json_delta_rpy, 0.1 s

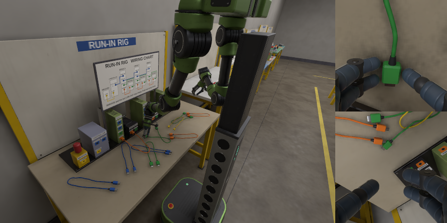R 345 -450 247, 41 8 -91, 41 87 26, 28, tips 0 -23 146, 12 22 147, -12 22 147. L 473 83 21, 11 6 -99, -44 90 0, 26, tips 0 22 145, 12 -21 146, -12 -21 146. Base. Camera -255 831 843, 50 -71 -50, -80 -60 5

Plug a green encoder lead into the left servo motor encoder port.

{"left": {"grip": 0.15, "thumb": {"thumb_x": 0.0, "thumb_y": -2.9, "thumb_z": 0.0}, "index": {"index_x": 0.0, "index_y": 2.4, "index_z": 0.0}, "middle": {"middle_x": 0.0, "middle_y": 2.0, "middle_z": 0.0}}}
